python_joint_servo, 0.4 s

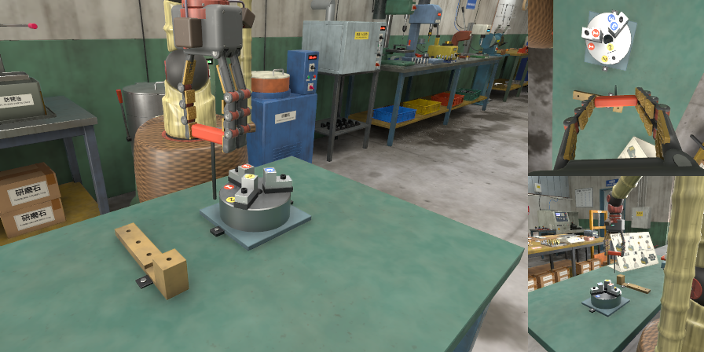R joints 2 4 24 90 0 62 51, 573 -14 231, 0 0 -100, 79 61 0, 79. Torso joints 150. Camera 1087 -90 388, -87 28 -41, 30 96 2
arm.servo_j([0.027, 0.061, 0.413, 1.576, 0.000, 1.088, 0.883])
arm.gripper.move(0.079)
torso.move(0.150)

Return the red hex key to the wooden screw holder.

arm.servo_j([0.090, 0.139, 0.403, 1.503, 0.003, 1.093, 0.037])
arm.gripper.move(0.070)
